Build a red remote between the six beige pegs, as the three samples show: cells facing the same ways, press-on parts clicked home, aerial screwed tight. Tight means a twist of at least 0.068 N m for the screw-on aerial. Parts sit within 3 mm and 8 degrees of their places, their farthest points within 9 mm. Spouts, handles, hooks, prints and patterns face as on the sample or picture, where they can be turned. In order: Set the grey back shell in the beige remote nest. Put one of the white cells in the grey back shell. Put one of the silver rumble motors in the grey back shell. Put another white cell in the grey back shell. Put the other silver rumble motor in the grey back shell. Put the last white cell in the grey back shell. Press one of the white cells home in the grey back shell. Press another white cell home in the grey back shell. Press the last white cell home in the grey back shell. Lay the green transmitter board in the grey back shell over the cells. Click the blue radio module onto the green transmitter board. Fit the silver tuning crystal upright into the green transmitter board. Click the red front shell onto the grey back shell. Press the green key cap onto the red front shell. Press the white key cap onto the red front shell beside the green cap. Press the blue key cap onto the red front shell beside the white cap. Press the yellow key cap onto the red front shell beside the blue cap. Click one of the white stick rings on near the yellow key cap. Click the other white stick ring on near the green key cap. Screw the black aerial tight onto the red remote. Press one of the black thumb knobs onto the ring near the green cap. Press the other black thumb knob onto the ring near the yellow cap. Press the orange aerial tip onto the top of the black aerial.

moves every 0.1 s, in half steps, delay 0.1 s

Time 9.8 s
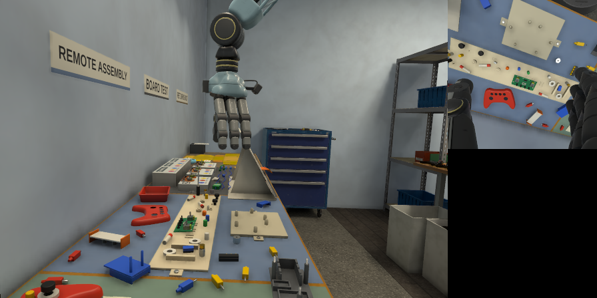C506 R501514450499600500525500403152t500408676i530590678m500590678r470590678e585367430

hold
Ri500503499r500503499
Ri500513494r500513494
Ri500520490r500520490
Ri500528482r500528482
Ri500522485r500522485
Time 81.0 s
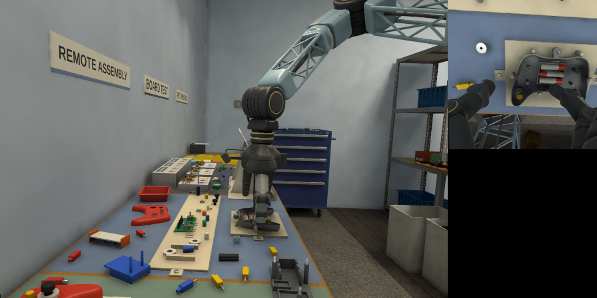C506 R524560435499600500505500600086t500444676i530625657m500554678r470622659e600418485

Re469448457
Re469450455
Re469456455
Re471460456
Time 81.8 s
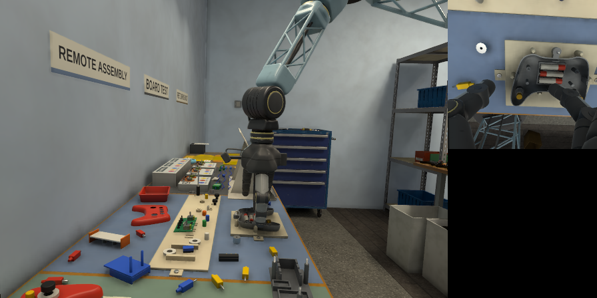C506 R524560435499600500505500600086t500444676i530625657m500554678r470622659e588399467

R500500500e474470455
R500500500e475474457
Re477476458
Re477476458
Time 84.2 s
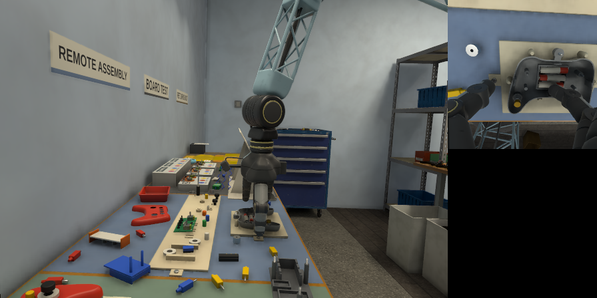C506 R524565436499600504506496600085t500444676i530625657m500553675r470622659e569390441

Rm500502505
hold
Rm500502506
R500528500
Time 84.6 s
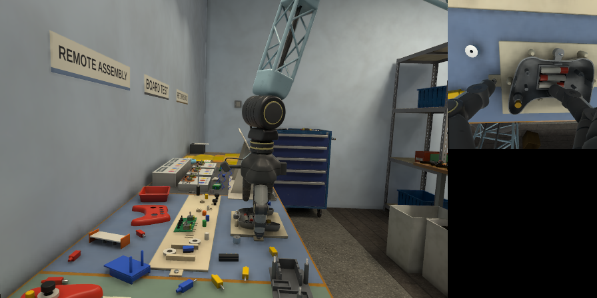C506 R524565435499600506506494600086t500444676i530625657m500554676r470622659e567389438

R500516500m500502506
R500506500
R500498500m500503504
R502494501
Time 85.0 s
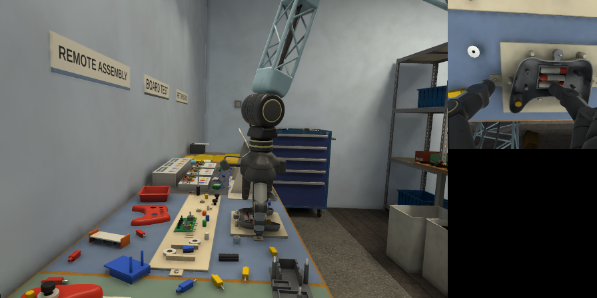C506 R524564435500600504505496600088t500444676i530625657m500555680r470622659e568389439

R494492500m500501501
R485490500m500500499
R484496499m500499497
R485504500m500498497
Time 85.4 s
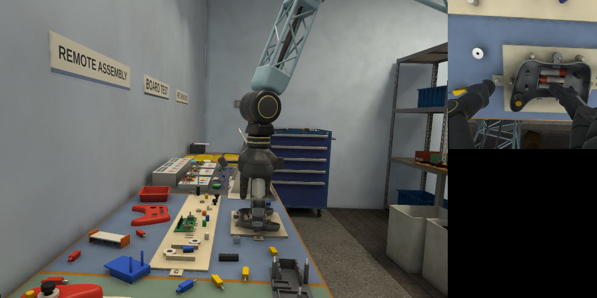C506 R522562435500600500505500600088t500444676i530625657m500555681r470622659e572389444

R492510500
R496514501m500500499
R500516500
R500516500e491512503
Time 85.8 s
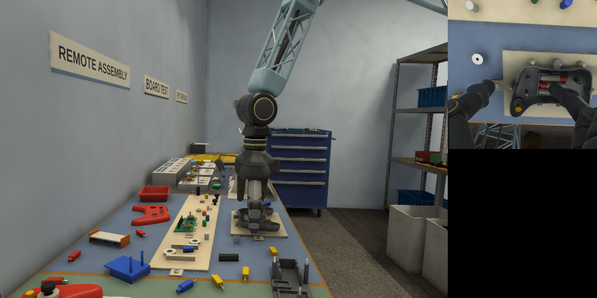C506 R520564436500600500505500600086t500444676i530625657m500553678r470622659e572391446

R501522498m500501500e491518508
R501526498e490522512
R501530498m500502502e491526516
R501532498e495530524
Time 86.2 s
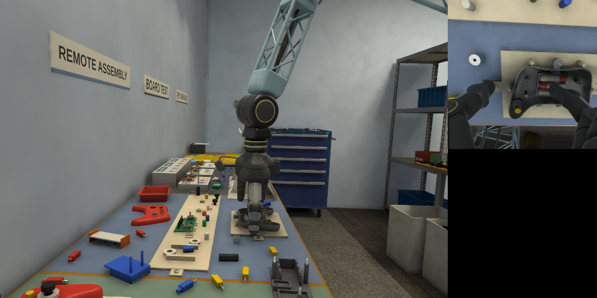C506 R521565436500600503505497600086t500444676i530625657m500553675r470622659e569391443

R501532498m500502504e500530529
Re505532539
Rm500503505
hold
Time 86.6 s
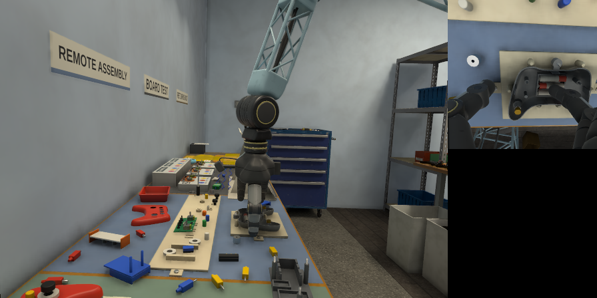C506 R520565436500600505506495600085t500444676i530625657m500553675r470622659e567391440

R501528498m500504506
R501518498
R501506498m500505506
R500498500
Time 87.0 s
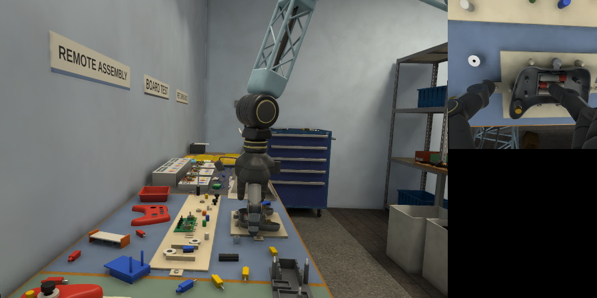C506 R520565435500600505506495600085t500444676i530625657m500553678r470622659e567390439

R500494500
R495492503m500504501
R487490500m500502499
R483496501m500498497e510510524
